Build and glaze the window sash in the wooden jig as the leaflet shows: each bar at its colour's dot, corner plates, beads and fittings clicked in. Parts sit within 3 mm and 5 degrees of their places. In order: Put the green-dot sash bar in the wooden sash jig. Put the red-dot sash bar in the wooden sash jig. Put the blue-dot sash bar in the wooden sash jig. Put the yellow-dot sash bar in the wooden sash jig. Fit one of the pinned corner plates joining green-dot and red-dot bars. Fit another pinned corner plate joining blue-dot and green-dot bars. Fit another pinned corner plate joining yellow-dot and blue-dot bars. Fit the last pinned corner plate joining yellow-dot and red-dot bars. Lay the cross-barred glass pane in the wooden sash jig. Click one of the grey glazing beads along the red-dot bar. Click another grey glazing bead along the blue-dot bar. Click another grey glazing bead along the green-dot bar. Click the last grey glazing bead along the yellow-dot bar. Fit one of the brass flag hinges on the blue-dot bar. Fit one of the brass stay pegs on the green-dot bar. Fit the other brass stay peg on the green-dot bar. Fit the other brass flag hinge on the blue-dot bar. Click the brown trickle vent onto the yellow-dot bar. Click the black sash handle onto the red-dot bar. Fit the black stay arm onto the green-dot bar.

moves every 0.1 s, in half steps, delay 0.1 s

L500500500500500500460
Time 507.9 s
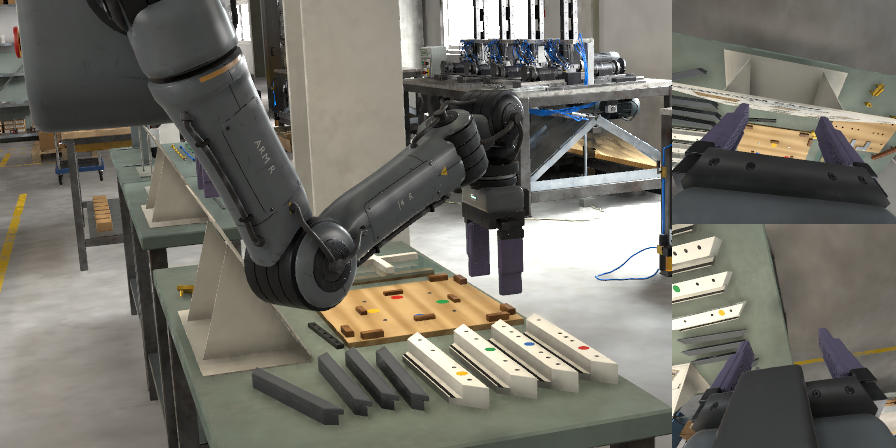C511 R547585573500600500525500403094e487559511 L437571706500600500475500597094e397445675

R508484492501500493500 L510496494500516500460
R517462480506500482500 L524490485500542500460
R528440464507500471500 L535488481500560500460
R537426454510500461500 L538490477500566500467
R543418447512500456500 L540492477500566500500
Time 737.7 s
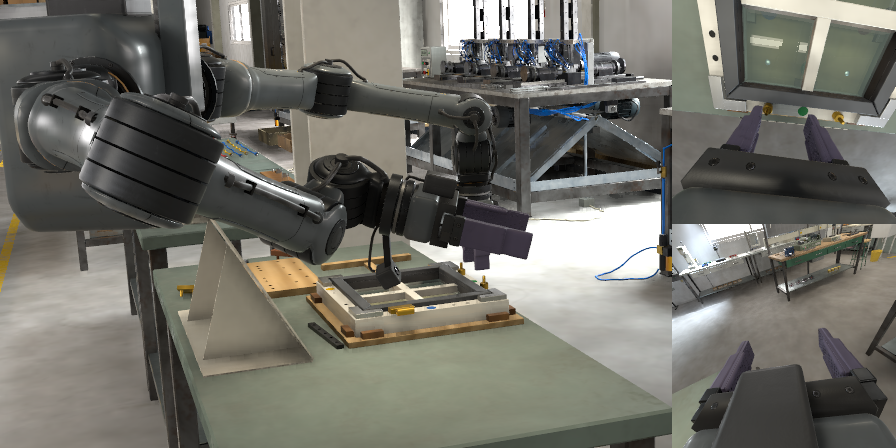C511 R550559525596526487486500401094e461523456 L559618734501600500482500598060e490528722

L439482582500530500500
L433486583500532500500
L431490580498532500500
L430492576498532500500
L427492574500532500500
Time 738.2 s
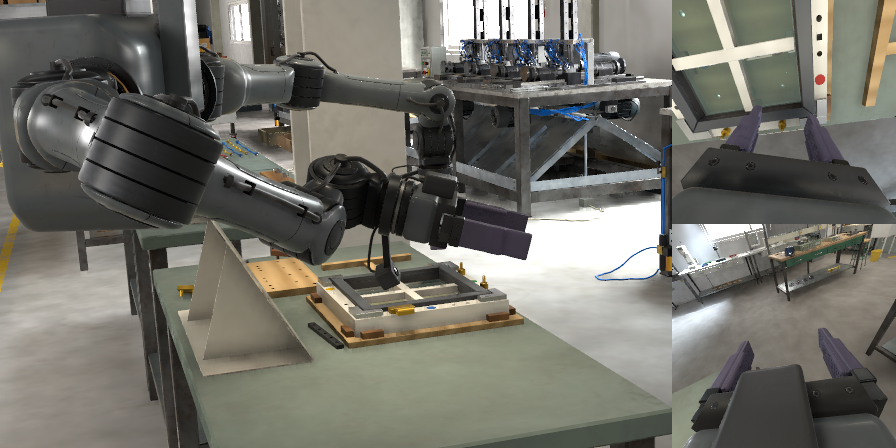C511 R550559525596526487486500401094e461523456 L540613758500600499514501599060e475524731

L423494571500532500500
L418496568500534500500
L415498562500536500500
L414500558500536500500
L411500555500534500500
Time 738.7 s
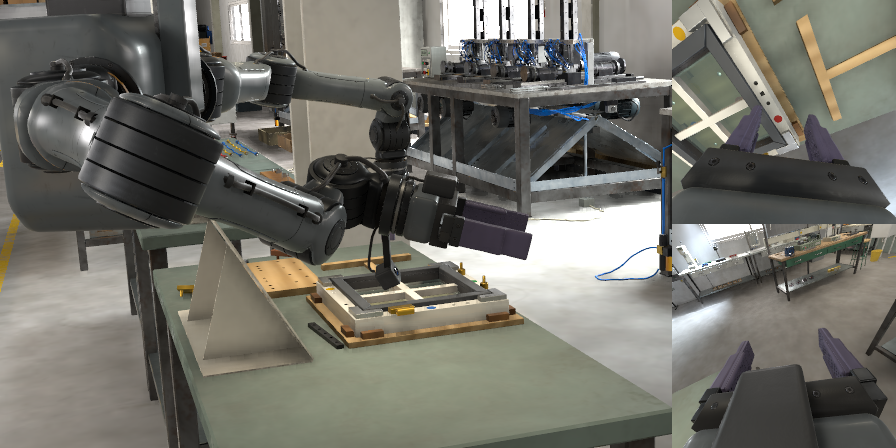C511 R550559525596526487486500401094e461523456 L521612775500600499542501591060e464523735

L408500549500536500500
L403502544500536500500
L402504538498536498500e438494507
Re500498500 L401506533498536498500e436496505
L397506527500536500500
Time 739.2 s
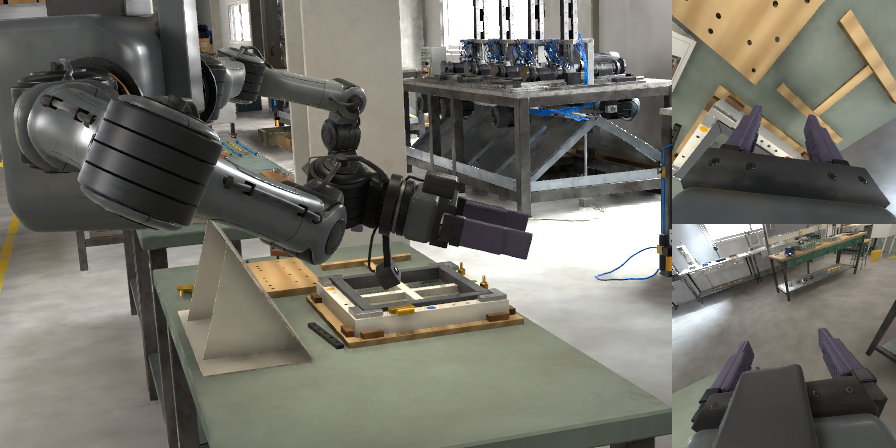C511 R550559525596526486486500401094e461524456 L492612790500600498573502568060e444520739

L398508521500536500500
L395510517500534500500
L394510511500534500500
L397510505500534498500e434488489
L396512501498534498500e436492488
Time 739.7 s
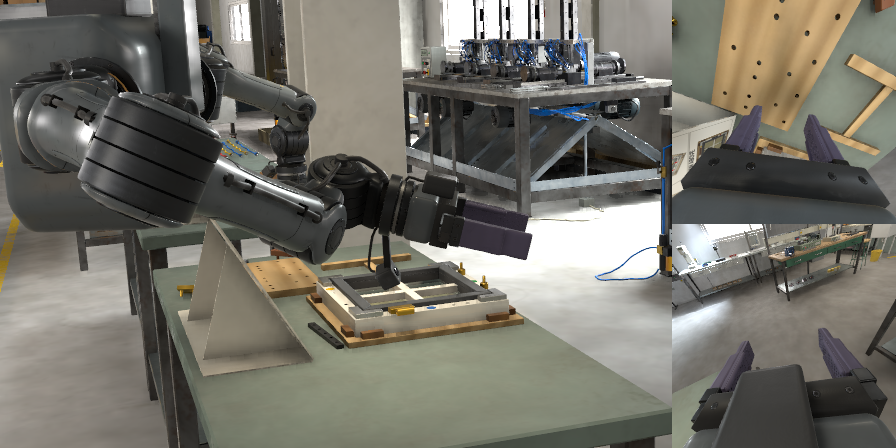C511 R550559525596526487486500401094e461523456 L463615795499600498592502540060e426516738

L395514497498532498500
L394514493500532500500
L396516489500532500500
L399520484500530498500
L400522482500528498500
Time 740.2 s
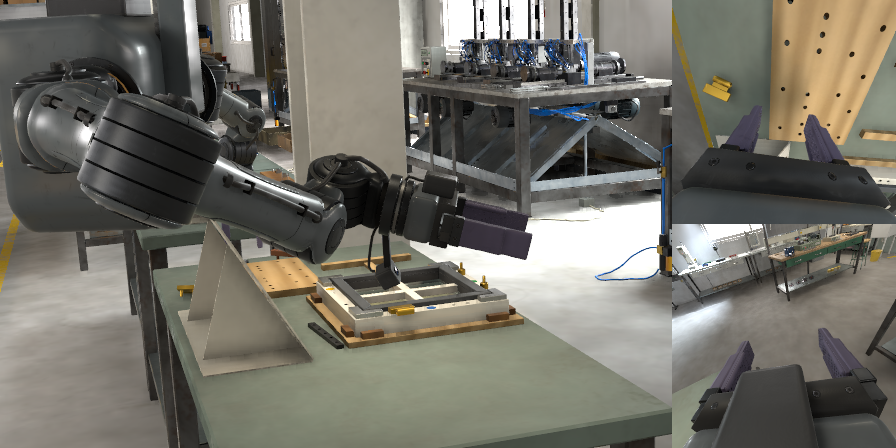C511 R550559525596526487486500401094e461523456 L435619793499600497599501510060e410512733

L404524479500528500500e451498479
L414526479500526500500
L429528480500520500500
L450524486500514500500
L470516492500508500500
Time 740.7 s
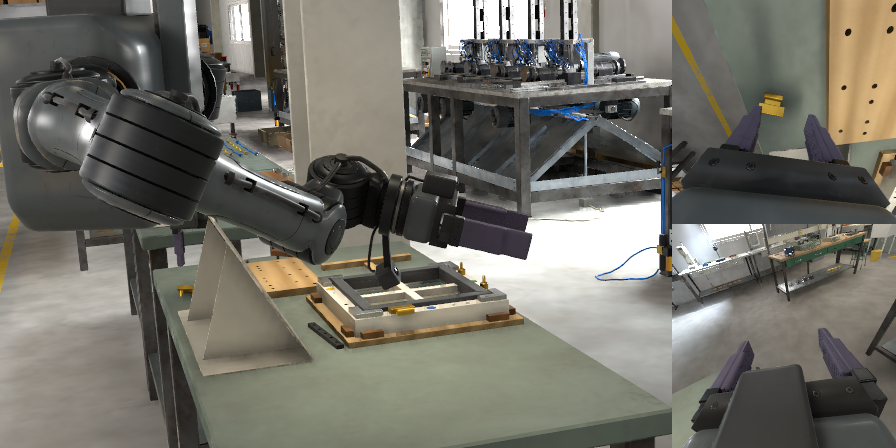C511 R550559525596526486486500401094e461522456 L413625788499600497599500488060e402512729

hold
hold
L500500500
hold
L500508500
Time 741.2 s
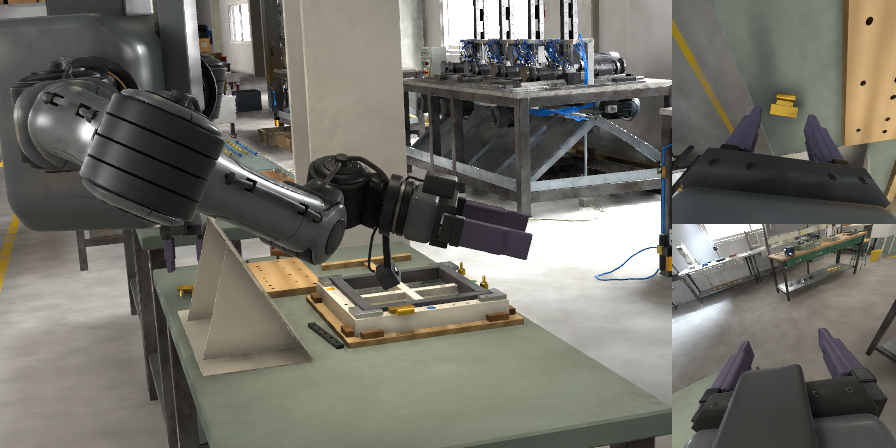C511 R550559525596526486486500401094e462523456 L409627787499600497599500485060e400513729

L500524500500496500500
L500536500500494498500
L502536500
L502530502500498500500
L500522502
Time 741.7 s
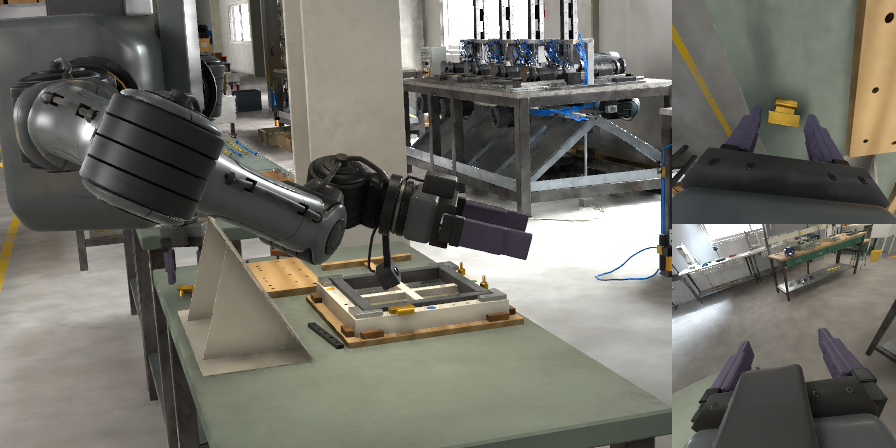C511 R550559525596526486486500401094e462523456 L409636787500600496599500488060e402519730

L500512500
hold
hold
L500500502500500500460
L500500500500500500460
L500500500500500500460
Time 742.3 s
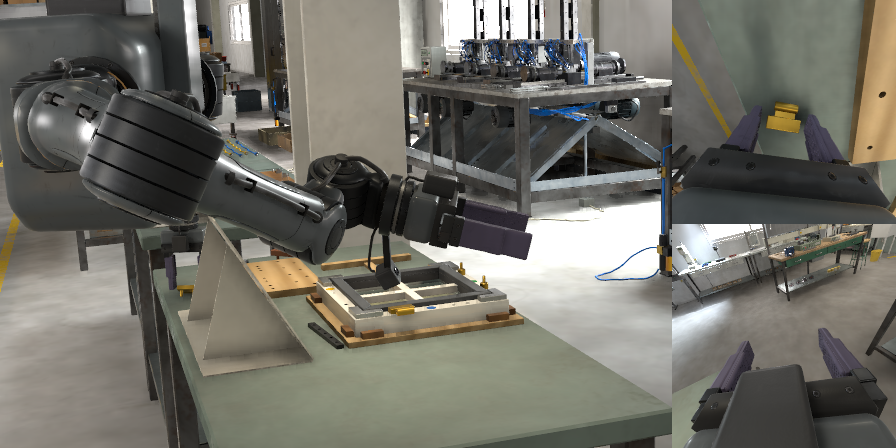C511 R550559525596526486486500401094e462523456 L409637787500600496599500488060e402520730

hold
hold
L500500500500500500460
L500500500500500500490
L500500500500500500490
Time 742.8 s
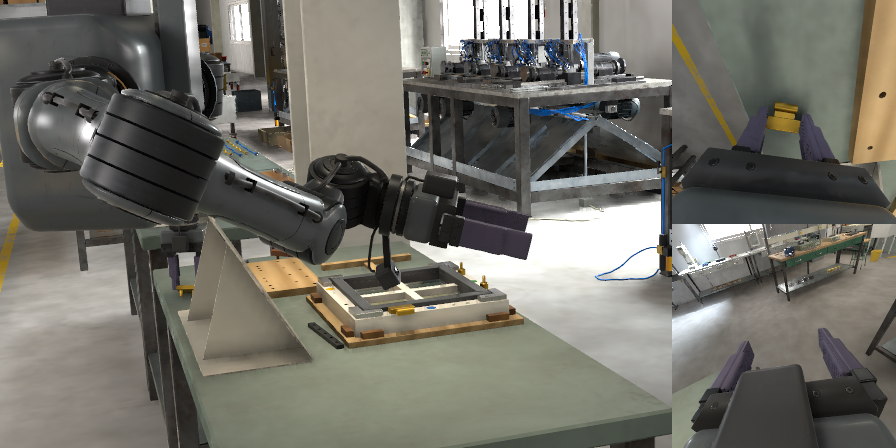C511 R550559525596526486486500401094e462522456 L409637787500600496599500488045e402520730

L500498500500500500490
L500478500
L500454500
L498446500
L500454500
L502474500
